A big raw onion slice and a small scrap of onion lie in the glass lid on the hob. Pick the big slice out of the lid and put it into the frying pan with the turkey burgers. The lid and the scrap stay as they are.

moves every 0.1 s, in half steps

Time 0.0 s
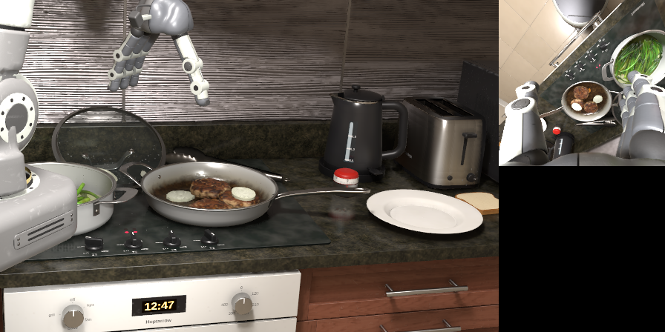C519 R462589621500600500413500549152t500408676i530590678m500590678r470590678e426481538

Rt500501500i500498500m500498500r500498500
Rt500491495i500499499m500502498r500499499
Rt500507502i500486504m500502498r500486504
Rt500521508i500486504m500500499r500486504
Rt500521508i500486504m500497500r500486504
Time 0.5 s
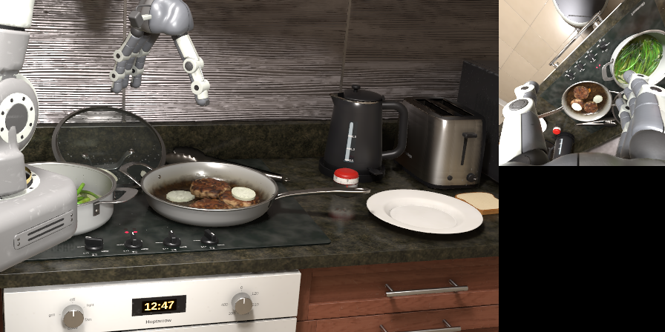C519 R462589621500600500413500549152t500412677i530580681m500591677r470580681e426481538

Rt500521507i500486503m500496501r500486503
Rt500522505i500486502m500496500r500486502
Rt500522504i500486502m500496500r500486502
R500500500t500522503i500486501m500496500r500486501
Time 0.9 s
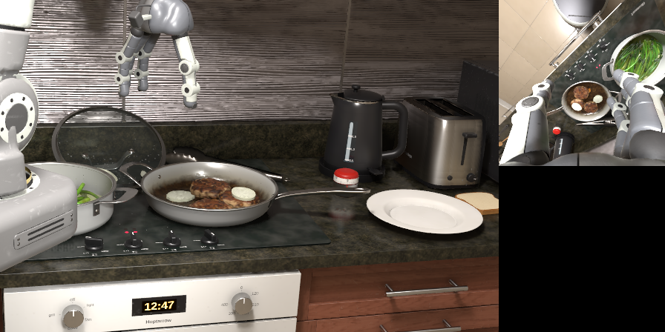C519 R462589621500600500413500549124t500438685i530563684m500585677r470563684e426481538

Rt500518502i500486501m500495501r500486501
Rt500514500i500486500m500494500r500486500
Rt500510500i500486500m500495501r500486500
Rt500507499i500486499m500496500r500486499
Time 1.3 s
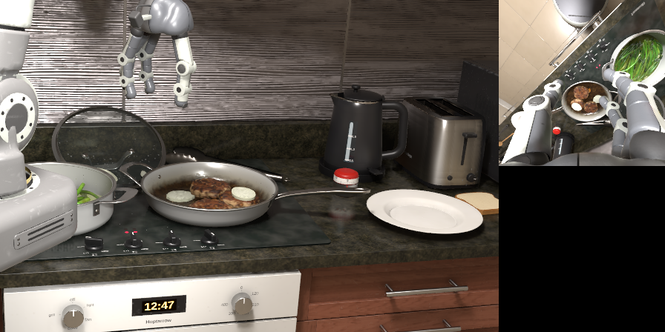C519 R462589621500600500413500549100t500455687i530546685m500578678r470546685e426481538

Rt500508499i500486499r500486499
R496502507500508502500t500508498i500486498r500486498
R488504518499520506500t500508498i500486498r500486498
R479510532498532510500t500508497i500487497r500487497
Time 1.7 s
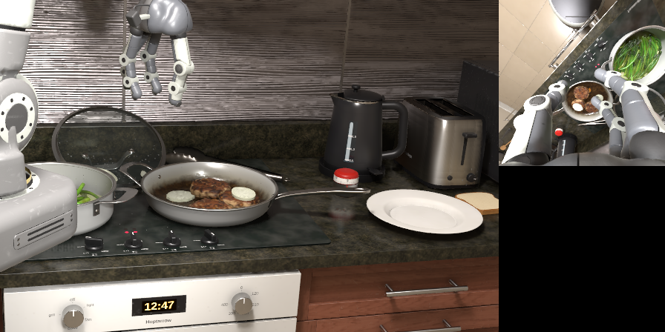C519 R461589623498600500417498556089t500464685i530529683m500576678r470529683e426482540

R473514543498544512500t500508497i500487497r500487497
R467518552497554514500t500508497i500487496r500487496
R461522559496560518500t500508496i500487496r500487496
R461524561496564520500t500508496i500487495r500487495
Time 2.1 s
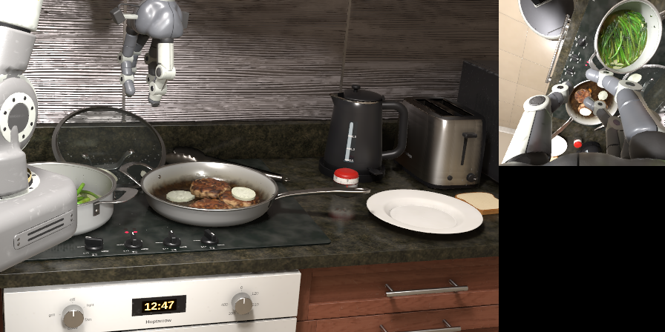C519 R453593635487599500446493584079t500474681i530513678m500576678r470513678e430486550

R461526561496566518500t500508496i500488495r500488495
R461528559498566518500t500507496i500488494r500488494
R459530559498564518500i500488494r500488494
R461534557498564518500i500491494r500491494
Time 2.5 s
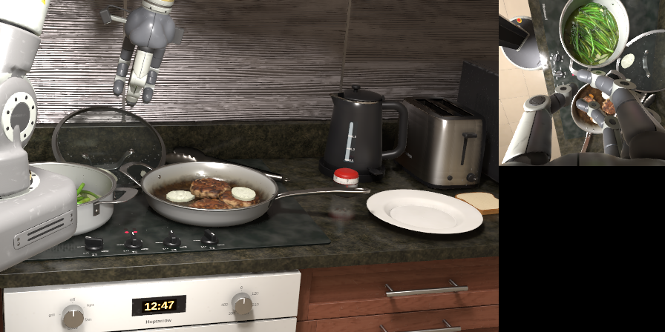C519 R444599648475597506494492600071t500482677i530498672m500576678r470498672e431491560

R461536557498566518500i500494495r500494495
R462536555498566518500i500496496r500496496
R460538553498566518500i500497496r500497496
R462540553498566518500i500497496r500497496
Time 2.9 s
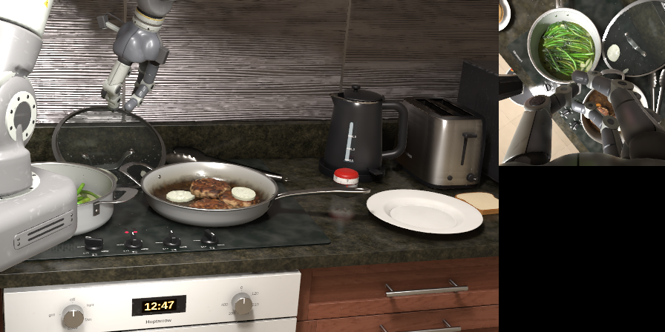C519 R436607661468593518544498590070t500483676i530492666m500576678r470492666e430496567

R463542551498566518500i500497496r500497496
R463544551498566518500i500497496r500497496
R465548550498566518500i500497496r500497496
R465550548498566518500i500498496r500498496
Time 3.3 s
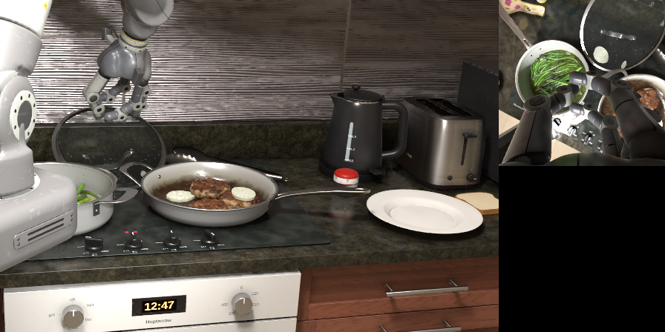C519 R427618673467589532582510556070t500483676i530488661m500576678r470488661e427500574

R466552546499566516500i500498496r500498496
R471552543497564516500i500498496r500498496
R474548535497558514500i500498496r500498496e463522529
R480544528500548512500i500498496r500498496e468520524
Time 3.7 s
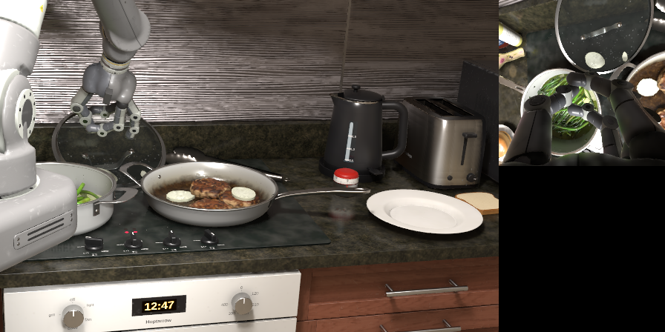C519 R421629683474587543597523512070t500483676i530486656m500576678r470486656e420505581

R486538519500540510500i500498496r500498496e478518518
R493530513501530506500e487514514
R496520507499520504500e492508509
R499510504500510502500e495504505
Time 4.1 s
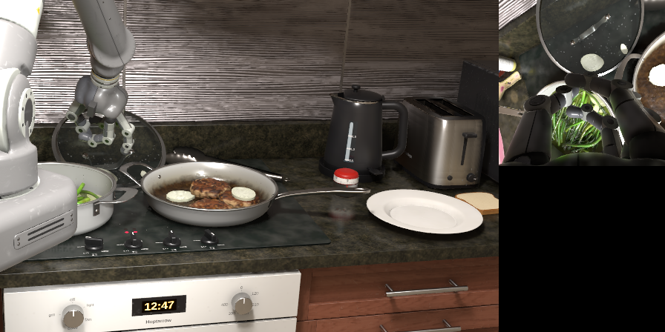C519 R419636687480586547595529488070t500483676i530484652m500576678r470484652e416509584

Re498502502
hold
hold
R497500504
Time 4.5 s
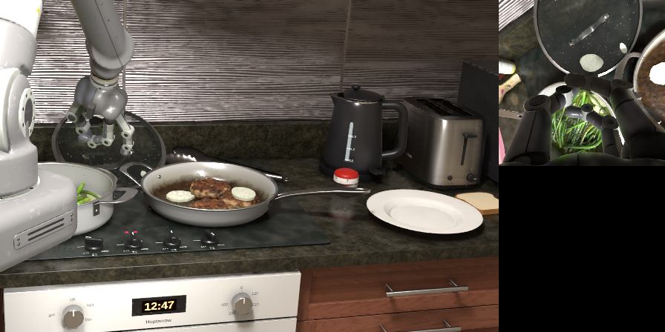C519 R419636687480586548595529488070t500483676i530484652m500576678r470484652e416509584

R492502519
R488508536500500498500
R483516552
R479524559502500498500
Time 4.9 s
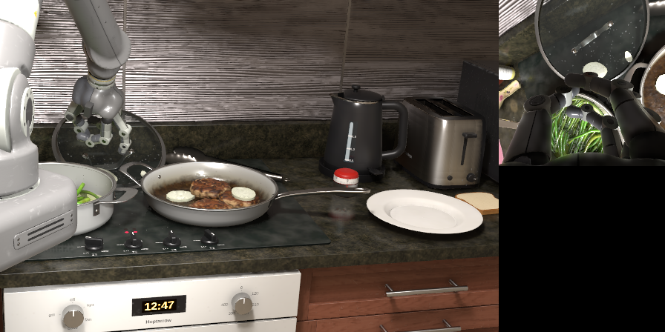C519 R415639696481586548595528488070t500483676i530484652m500576678r470484652e412514589

R483534554
R486546546502500498500
R488556536502500498500
R491562525
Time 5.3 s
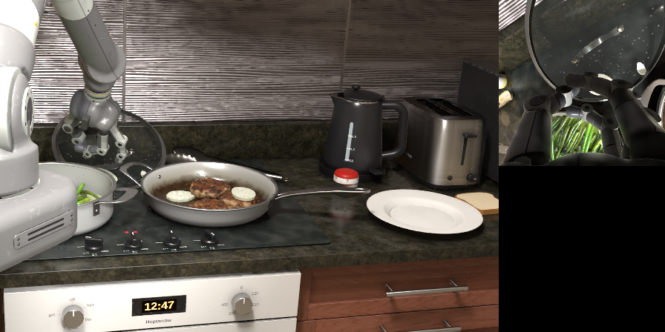C519 R412650706482586548596527488070t500483676i530484652m500576678r470484652e410526597

R495554515
R498542508
R501530504502500498500
R500524502
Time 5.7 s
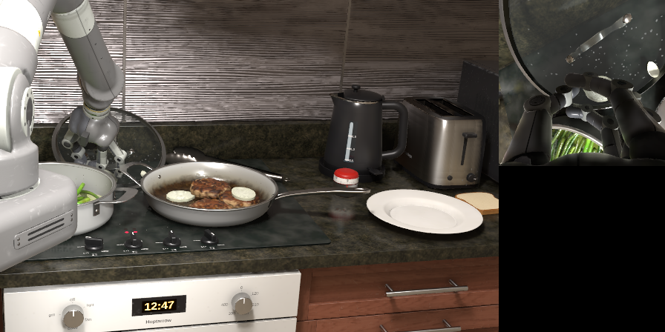C519 R412659708482585549596527489070t500483676i530484652m500576678r470484652e411534601

R500514502
R502508500
hold
hold
hold
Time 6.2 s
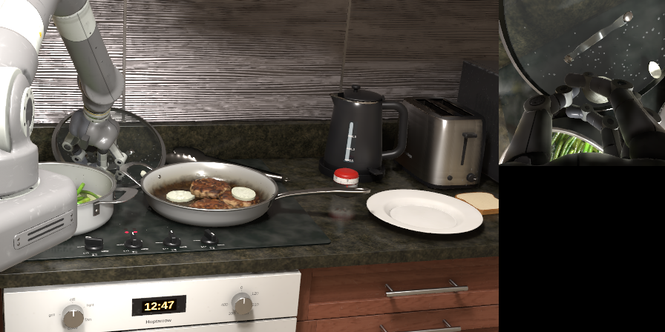C519 R412660708482585549596527489070t500483676i530484652m500576678r470484652e412535602

Rm500490501
hold
Rm500490501
Rm500491500
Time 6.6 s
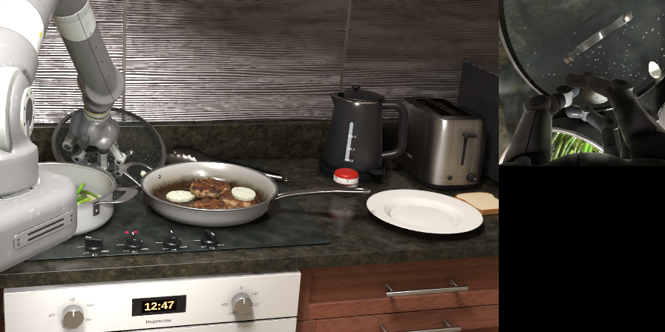C519 R412660708482585549596527489060t500483676i530484652m500567679r470484652e412535602

Rt500499500m500491500
Rm500491500
Rm500493499
Rm500499500
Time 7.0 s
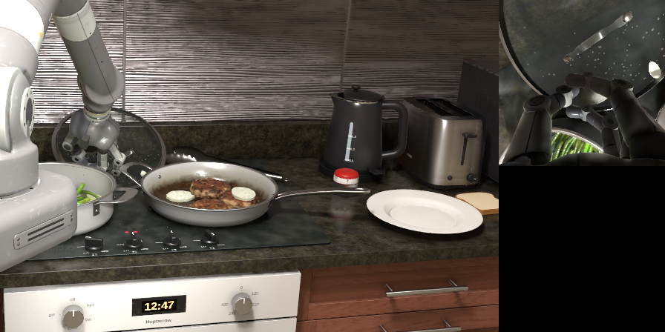C519 R412660708482585549596527489051t500483676i530484652m500557678r470484652e412535602

Rt500499501m500502500
Rm500504500
hold
Rt500500501
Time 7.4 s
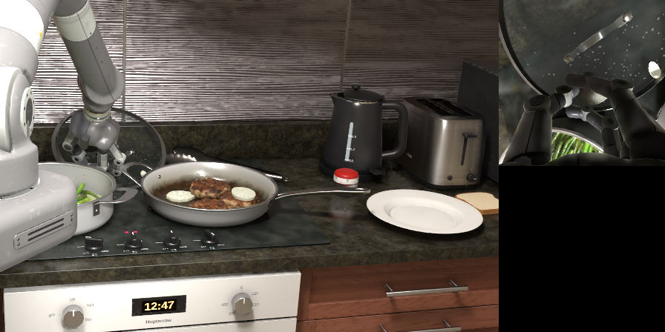C519 R412660708482585549596527489054t500483676i530484652m500560678r470484652e412535602

hold
R498504500500500502500
hold
R500504500500500502500t500499500
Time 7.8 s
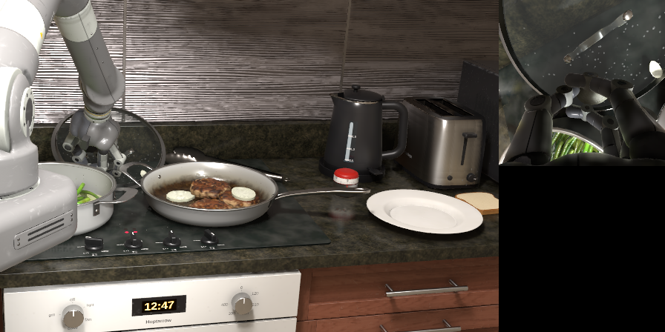C519 R412660708481585549595528489054t500484676i530484652m500561678r470484652e413535602

Rt500499499
R498504500
R498504500
hold
Rt500499500m500490500
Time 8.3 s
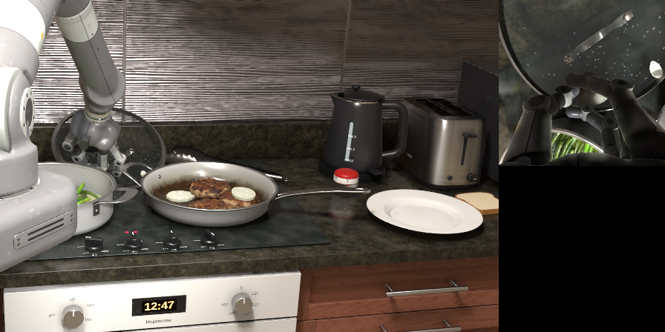C519 R412660708481585549595528488054t500483675i530484652m500561678r470484652e413535602

Rm500487500
Rt500499501m500488500
hold
Rt500501502
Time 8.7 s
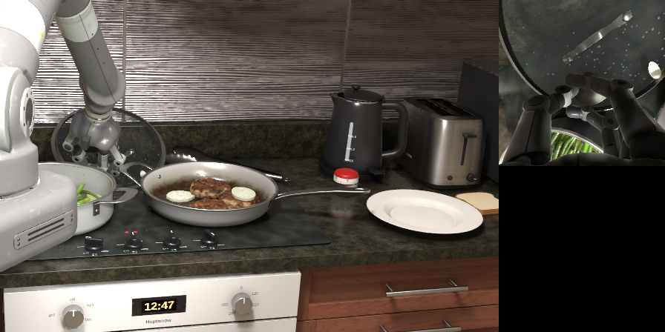C519 R412660708481585549595528488048t500482676i530484652m500554678r470484652e413535602

Rt500503501
Rt500505501
Rt500506499
Rt500505498
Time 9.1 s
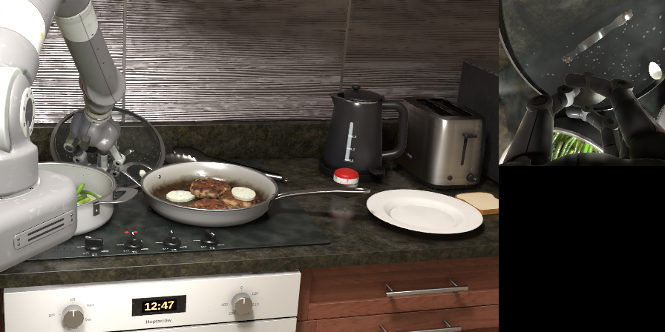C519 R412660708481585549595528488045t500485677i530484652m500553678r470484652e413535602

Rt500503497
hold
hold
hold
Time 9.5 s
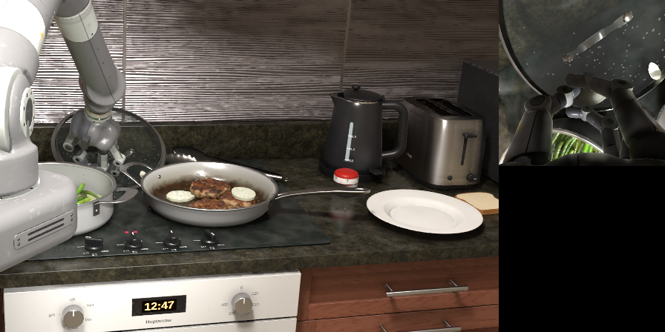C519 R412660708481585549595528488045t500485675i530484652m500554678r470484652e413535602

hold
R498500500
R498496498
R498486498
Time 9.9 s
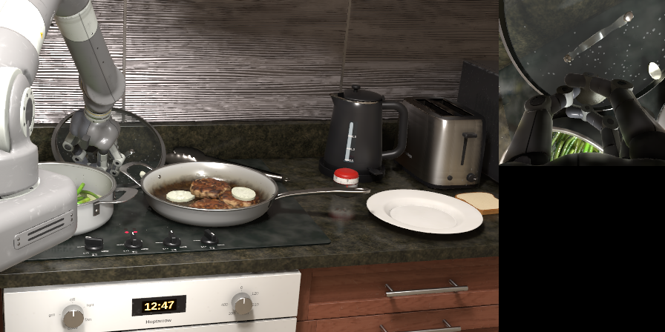C519 R412660708481585549595528488045t500485675i530484652m500553678r470484652e413535601

R501476496t500498501
R501466496t500496502
R503460496t500495502
R506452493t500496501
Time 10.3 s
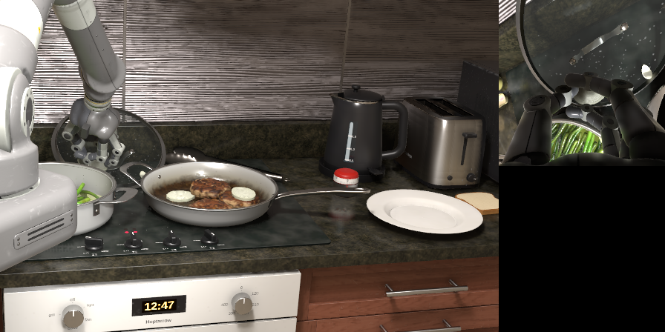C519 R412653707481585549595528489045t500482677i530484652m500550678r470484652e412530599

R510444490500502500500t500498500m500497500
R522444482496512499500t500501499m500496500
R534454476493524496500t500503499
R540464476491530496500t500503499
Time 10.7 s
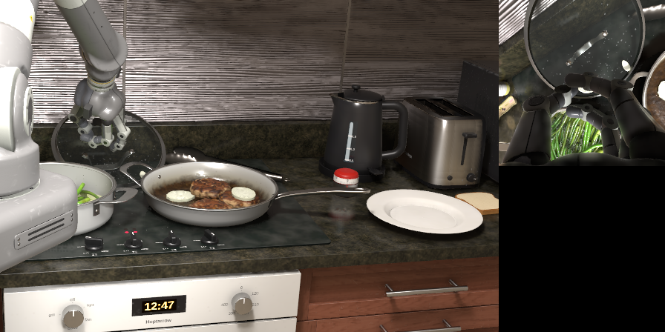C519 R418641703488587549593526476041t500481676i530484652m500546678r470484652e407521594

R528480483492520498500
hold
hold
hold
